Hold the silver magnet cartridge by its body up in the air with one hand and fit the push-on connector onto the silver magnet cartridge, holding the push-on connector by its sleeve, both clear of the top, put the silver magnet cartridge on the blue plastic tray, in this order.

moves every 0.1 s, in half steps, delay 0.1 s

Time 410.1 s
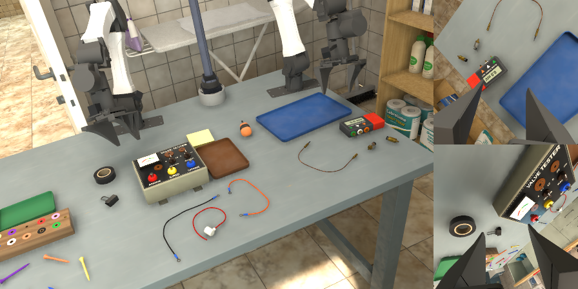C534 R415646479520585451590464474075 L567646508497594467418517555075

hold
L504496491501502498500
L510492478505506493500
L527492451505510489500
L541496421502510487500
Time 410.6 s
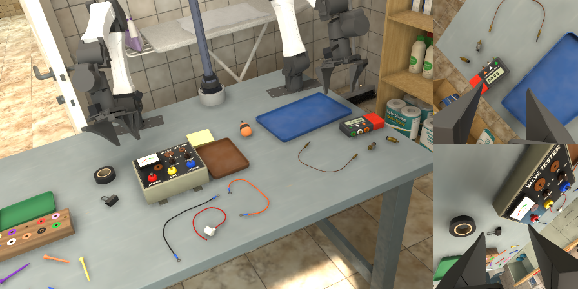C534 R415646479520585451590464474075 L569645505498595468420518557075

L551510406504510488500
L552526405506510487460
L549540412511510488460
L543552420516510491480
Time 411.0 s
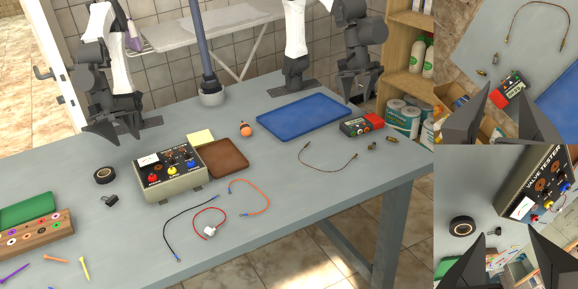C534 R415646479520585451590464474075 L577648489503596472424520562041

L538562431520510492500
L529570447522510493500
L517564468521510495500
L509552484519508497500
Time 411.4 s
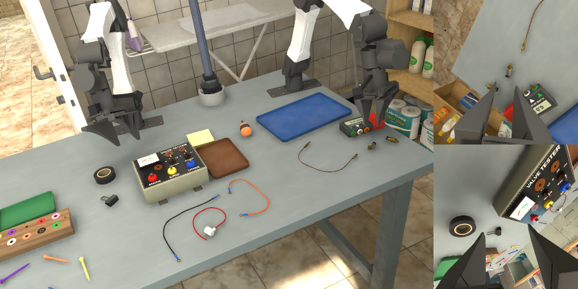C534 R415646479520585451590464474075 L584659477505599484429515568033

L505534493514506498500
L501520498
hold
hold
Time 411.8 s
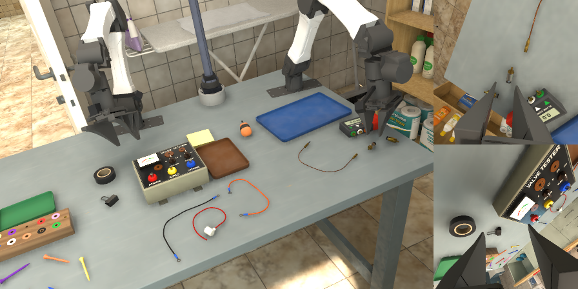C534 R415646479520585451590464474075 L585664475506599490430511571033

L492528497511502505496
L485548494518502513500
L485552497516500511500
L490540500513500506500
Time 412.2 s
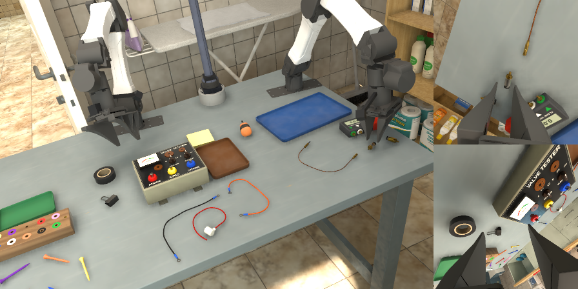C534 R415646479520585451590464474075 L584669474501600496430504572029

L494528501509500504500
L494524501
L494518501
hold
